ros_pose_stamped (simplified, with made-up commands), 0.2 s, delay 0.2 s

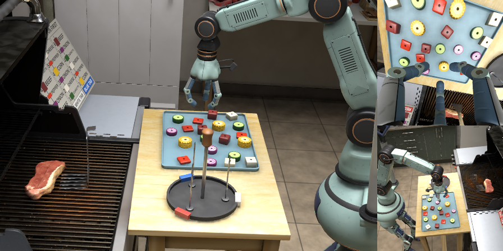R 474 25 1096, 0 0 -100, -11 99 0, 46, tips 0 -33 146, 26 15 146, -26 15 146. Base. Camera 18 1499 1832, 28 -83 -47, -94 -35 6
pose: {position: {x: 0.4740, y: 0.0251, z: 1.0956}, orientation: {x: -0.055, y: 0.999, z: -0.001, w: 0.001}}
gripper: {position: 0.0460}
thumb: {thumb_x: 0.0000, thumb_y: -0.0331, thumb_z: 0.1457}
index: {index_x: 0.0259, index_y: 0.0150, index_z: 0.1455}
middle: {middle_x: -0.0259, middle_y: 0.0150, middle_z: 0.1455}
base: {forward: 0.0000, left: 0.0000, turn_left: 0.000}

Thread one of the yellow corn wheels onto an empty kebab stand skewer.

pose: {position: {x: 0.4904, y: 0.0458, z: 1.0595}, orientation: {x: -0.067, y: 0.998, z: -0.001, w: 0.000}}
gripper: {position: 0.0539}
thumb: {thumb_x: 0.0000, thumb_y: -0.0350, thumb_z: 0.1463}
index: {index_x: 0.0302, index_y: 0.0175, index_z: 0.1467}
middle: {middle_x: -0.0304, middle_y: 0.0178, middle_z: 0.1466}
base: {forward: -0.0002, left: -0.0003, turn_left: 0.000}
